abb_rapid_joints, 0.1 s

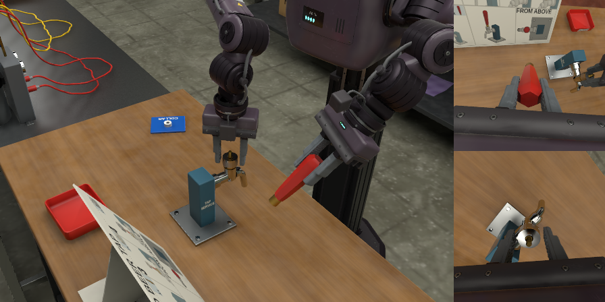R joints 108 1 -113 78 -71 22 133, 501 39 153, 0 0 -100, -57 82 0, 43. L joints 131 75 -124 114 -53 11 112, 537 259 266, 47 -39 -79, -42 -89 19, 30. Torso joints 743. Base. Camera 1106 616 812, -57 -55 -61, -70 71 0
T_ROB_R: MoveAbsJ [108.2,0.5,-113.1,78.1,-71.1,22.4,132.6], vmax, fine, tool0;
T_ROB_R: g_MoveTo 42.7;
T_ROB_L: MoveAbsJ [131.1,74.9,-123.5,114.2,-53.1,11.4,112.3], vmax, fine, tool0;
T_ROB_L: g_MoveTo 29.6;
Set_torso [743.4];
Set_base [0.0,0.0,0.0];

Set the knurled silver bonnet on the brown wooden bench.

T_ROB_R: MoveAbsJ [107.9,0.7,-112.6,77.9,-71.7,22.0,134.7], vmax, fine, tool0;
T_ROB_R: g_MoveTo 2.7;
T_ROB_L: MoveAbsJ [131.1,74.9,-123.5,114.2,-53.1,11.4,112.2], vmax, fine, tool0;
T_ROB_L: g_MoveTo 0.0;
